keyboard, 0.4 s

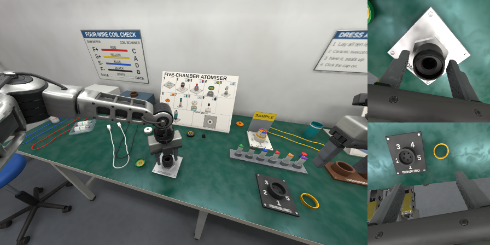R 374 255 175, 0 100 0, 99 0 -16, 77. L -65 409 305, 0 100 0, 95 0 31, 57. Base. Head 7 37. Camera 451, 0 60 80, 100 0 0

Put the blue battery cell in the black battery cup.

R> d52 f32 w58 e13 x35 L> a2 r54
